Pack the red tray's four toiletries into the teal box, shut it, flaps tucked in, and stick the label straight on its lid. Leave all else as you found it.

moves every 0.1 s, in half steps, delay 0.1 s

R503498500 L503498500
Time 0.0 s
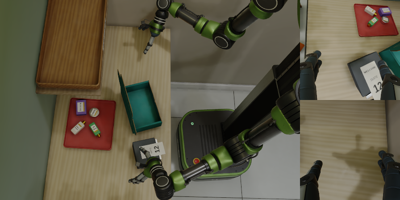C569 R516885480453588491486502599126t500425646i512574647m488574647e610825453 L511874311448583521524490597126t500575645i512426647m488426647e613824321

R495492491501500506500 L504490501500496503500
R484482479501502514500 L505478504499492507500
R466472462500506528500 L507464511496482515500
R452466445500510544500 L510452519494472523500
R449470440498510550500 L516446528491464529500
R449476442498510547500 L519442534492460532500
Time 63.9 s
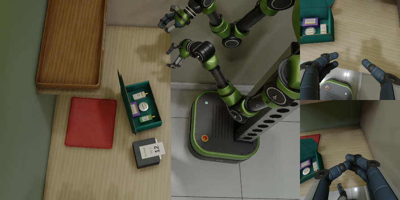C569 R536839473426567507509500600000t500499639i512499644m488499644e631870481 L550875448442581493489500599054t500536645i512465646m488465647e637872379

R502498494t500496502i500502501m500502501
R501498496500500500500t500491504i500506503m500506503
hold
hold
Rt500497502i500501501m500501501
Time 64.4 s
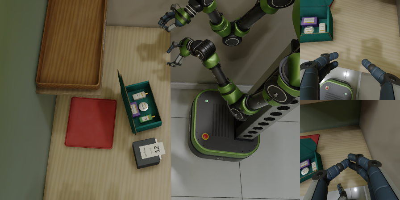C569 R536839473426567507509500600000t500491642i512504646m488504646e632870484 L550875449442581493489500599054t500536645i512465646m488465647e638872382

Rt500512495i500490495m500490495
R504498501t500524487i500480489m500480489
Rt500528481i500477485m500477485
Rt500519488i500484490m500484490
Rt500510494i500490495m500490495
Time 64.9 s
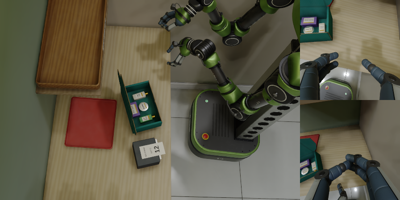C569 R537839474426567507509500600000t500500639i512498643m488498643e632870484 L550875450442581493489500599054t500536645i512465646m488465647e638872382

Rt500504498i500496498m500496498
Rt500498501i500500501m500500501
Rt500493503i500505502m500505502
Rt500492503i500505502m500505502
R497496487i500505502m500505502 L499498492t500505500i500495500m500495500
R490492468t500493503 L493498476
R477486443498496496500t500497502i500501501m500501501 L485498459
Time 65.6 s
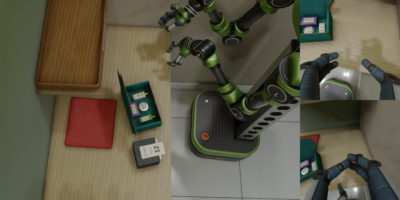C569 R537839474426567507509500600000t500493642i512503646m488503646e632870484 L550875449442581493489500599056t500537645i512464646m488464647e638872382

R466484415493490489500t500511495i500490495m500490495 L477502443
R454484392488482483500t500524487i500480489m500480489 L470508423
R448484377485476477500t500528481i500477485m500477485 L459514402i500499500m500499500
R445486369483470473500t500519488i500484490m500484490 L453516384
R443484368481468469500t500510494i500490494m500490494 L449518373
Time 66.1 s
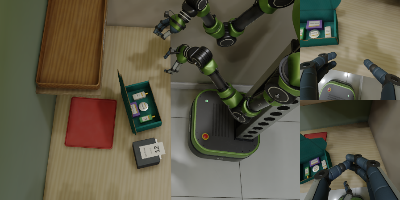C569 R530837458431572499502504600000t500499639i512499644m488499644e621865480 L545876438442581493489500599063t500541645i512461646m488461647e640873379

R441484366480466468500t500503498i500496498m500496498 L449520367
R441482366478464467500t500498501i500500501m500500501 L448520364
R441482366478464467500t500492504i500505503m500505503 L451524364
R441482366478464467500t500492504i500506503m500506503 L456530365
R440480368478464467500t500492503 L462538370
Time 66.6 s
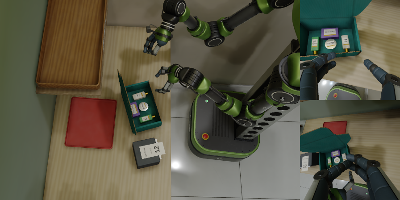C569 R518834431452584475482519597000t500497640i512500645m488500645e601853472 L535880412442581494489500599064t500541645i512460646m488460647e643873374

R440480368479464469500 L468540378
R442482369480468471500t500503499i500497498m500497498 L476540397
R443484371480470474500t500518491i500485492m500485492 L484534419
R447486382485476477500t500528483i500477486m500477486 L490532440
R456488399488480483500t500523485i500480488m500480488 L494528454
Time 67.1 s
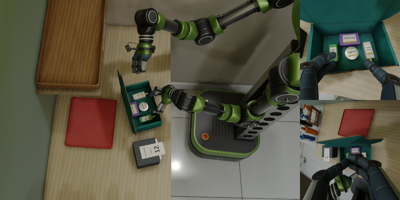C569 R507831404479587456467536587000t500495641i512501645m488501645e584834463 L528888389442581494489500599064t500541645i512460646m488460647e643873372

R465494420492486488500t500513492i500487493m500487493 L497524469
R474500437t500506496i500493496m500493496 L501514483
R482502456495496496500t500501499i500498499m500498499 L502506494
R491502477t500496502i500502501m500502501
Rt500492504i500506503m500506503
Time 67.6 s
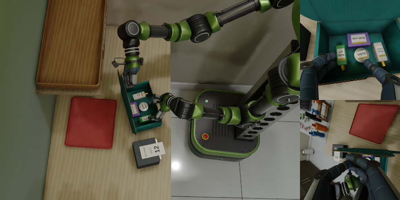C569 R500830387492586449462545581000t500498639i512499644m488499644e576817456 L527892383442581494489500599064t500541645i512460646m488460647e644873372

Rt500492504
Rt500493503
hold
Rt500511495i500491496m500491496
Rt500523486i500481489m500481489
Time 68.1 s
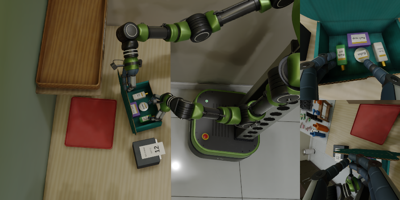C569 R499831386492585449462545581000t500490643i512505647m488505647e576816455 L527892383442581493489500599064t500541645i512460646m488460647e644873372

Rt500528482i500476485m500476485 L503498503
R503498505t500518489i500484490m500484490 L502496504
Rt500509495i500490495m500490495
Rt500503499i500495498m500495498
Rt500498501i500500501m500500501 L503498503
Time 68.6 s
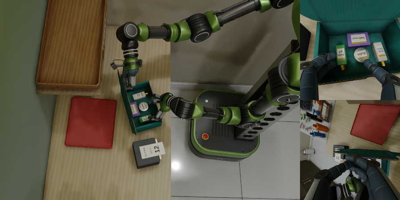C569 R499831386492585449462545581000t500500638i512498643m488498643e576816455 L527892383442581493489500599064t500541645i512460646m488460647e644873372

Rt500492503i500505502m500505502
Rt500491504i500506503m500506503
R503500503i500505502m500505502
R500512500t500494503 L506504502
R497526500t500504498i500496498m500496498 L507508504
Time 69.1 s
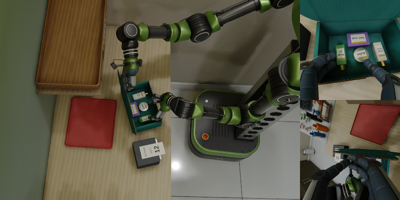C569 R499831386492585449462545581000t500491643i512504647m488504647e576816455 L527892383442581493489500599064t500541645i512460646m488460647e644873372

R493536499t500518491i500485492m500485492 L512510505
R493536499t500528483i500477486m500477486 L513508506
R494528501t500523486i500481488m500481488
R500518503t500513492i500487493m500487493
R509510505t500506496i500493496m500493496
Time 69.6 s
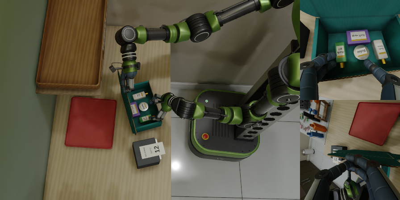C569 R497837386492585448462545581000t500500639i512499643m488499644e576816455 L529894384442581493488500599063t500541645i512460646m488460647e646873372

R519504508t500501499i500497499m500497499 Lt500500501
R528502510t500495502i500502501m500502501 L503500503
R532502511t500491504i500506503m500506503 Lt500501501
R534502510t500497502i500501501m500501501 Lt500501500
R532504511t500510496i500492496m500491495
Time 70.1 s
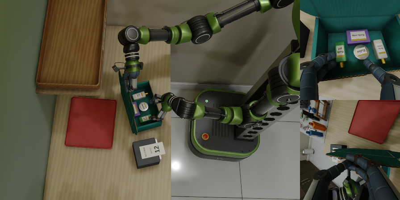C569 R501838387492585449462545581000t500495640i512501645m488502646e578822456 L529894384442581494488499599063t500541646i512460646m488460647e646873372

R532506511499500502500t500515493i500488493m500486492
R532508511499500504500t500516491i500486491m500484491
R532510511499500507500t500518490i500484490m500483490
R531510513497500510500t500520487i500482488m500481488
R531512513495500512500t500521486i500481488m500480487
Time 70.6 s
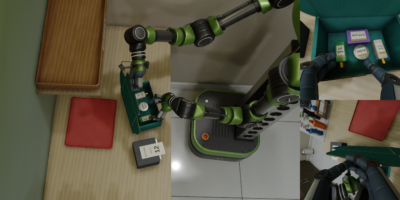C569 R507839389490585448461545580000t500499639i512498644m488499644e582829457 L529894384442581494488499599064t500541646i512460646m488460647e646873372

R531514513496500515500
R530516511496500517500t500521487i500481488
R530520511493500521500
R531524513491500526500
R535532514489500532500
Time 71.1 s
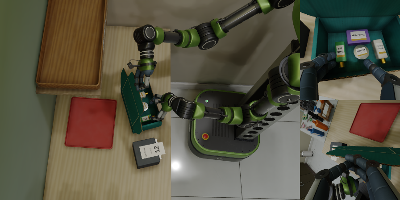C569 R512840390480581444456543579000t500500639i512498643m488498644e589839459 L529894384442581494488499599064t500541646i512460646m488460647e646873372

R535542514490500538500
R535552514489500542500
R531560513488500547500
R525566510486500548500 Lt500501499
R518564507485500553500
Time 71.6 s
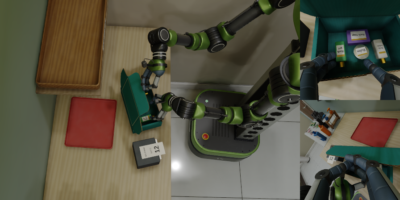C569 R519848393457565437443535575000t500500639i512497643m488498644e606856465 L529894384442581494488500599063t500541645i512460646m488460647e646873372

R513560506484500554500 Lt500502500
R509558505484500554500
R503558503484500554500
R496558502483502556500
R488558498484502554500
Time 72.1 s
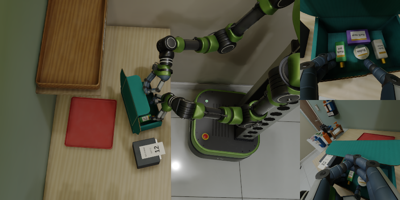C569 R520857393440541432434522572000t500501639i512497643m488498644e619864469 L529894384442581494488500599064t500541645i512460646m488460647e646873372

R486552499485502550500
R486540499488500540500i500482489
R494514501493500521500
R506486505500500500500
R513458506506500484500
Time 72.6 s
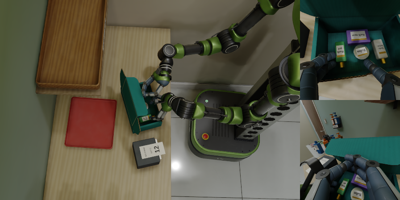C569 R518864392432518429430510571000t500501639i512497643m488498644e625867471 L529894384442581494489500599064t500541645i512460646m488460647e646873372

R516442506508500475500
R516430506509500474500
R518428510508502475500
R508428528503504477500
R498434550499508479500 L502498501
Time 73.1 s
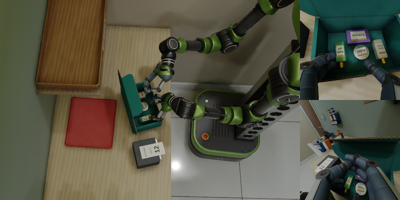C569 R521853393435532431432517571000t500501639i512497643m488498644e623866471 L529894384442581494489500599064t500541645i512460646m488460647e646873372

R480454582491516480500 L497484500
R465476606485526480500t500518489i500483490m500482489 L493468496
R452494621478534479500t500512492i500488493m500487492 L496452483501498506500
R444504622472540480500t500507496i500493496m500492496 L505446463502496510500t500499500
R430512613468542476500t500501499i500497498m500496498 L519438436509492523500
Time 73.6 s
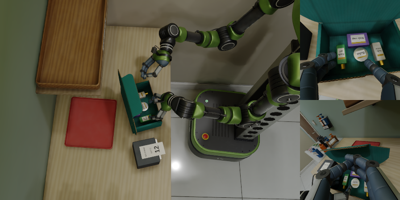C569 R515847411431537438446532578000t500500640i512497644m488498644e621866474 L528889383441580493488500599065t500542645i512460646m488460647e644873372

R416518599465544476500t500496502i500502501m500501501 L528432409516486537500
R400524581463544475500t500491504i500505503m500504502 L525424394526480550500
R391528563463544475500t500492503i500505502 L513420386532474555500
R391530535467538478500m500503501 L488420389540470556500
R399532510472532480500m500503501 L465420394546466551500
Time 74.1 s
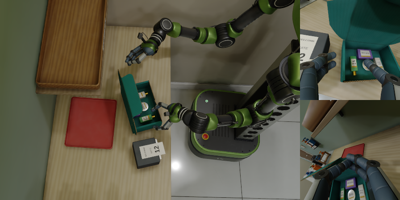C569 R496851428421536450477557579000t500497641i512500645m488501646e620865478 L531875365422563497480481596064t500541645i512460646m488460647e654873374

R419524482480524486500t500493503 L442424403551462545500
R444516467488518490500i500504502m500503501 L426426413555460537500
R470506470i500505502 L419434426551462529500
Rm500503501 L417442440545466521500
R498498493t500493502 L425454459534474515500
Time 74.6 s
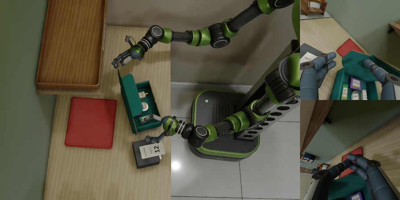C569 R483855426418538457493567574000t500494642i512503646m488503646e612861475 L518860347409542493468444576064t500541645i512460646m488460647e650873373

R501498498499500502500t500503498i500497498m500497498 L435466478522482511500
Rt500517490i500485492m500486492 L458480491513488506500
Rt500528483i500477486m500477486
Rt500523486m500480488
Rt500513493i500487493m500487493 L502496501
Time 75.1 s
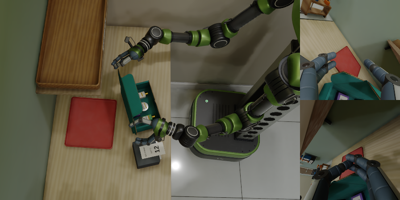C569 R482855425417537458493568573000t500500638i512499643m488498643e611861475 L508855343408538489464432564064t500541645i512460646m488460647e641873369

Rt500506496i500493496m500493496
Rt500501500i500498499m500497499
Rt500497501i500502501m500502501 Lt500508500i500492500m500492500
Rt500478505i500522505m500522505
Rt500462506i500539505m500538505
Rt500455504i500541503m500541503
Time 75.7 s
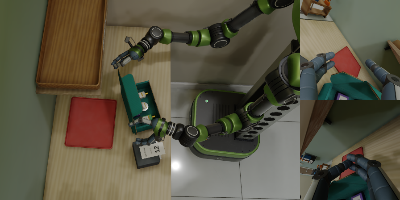C569 R482855425417537458493568573000t500494640i512504646m488504646e611861475 L508855343408538488464432564075t500547646i512455647m488455647e641873369

Rt500468500i500533499m500533499
Rt500484499i500518498
Rt500495500
Ri500503499m500503499
R502498494501500498500t500501500i500500499 L498498506500500497500
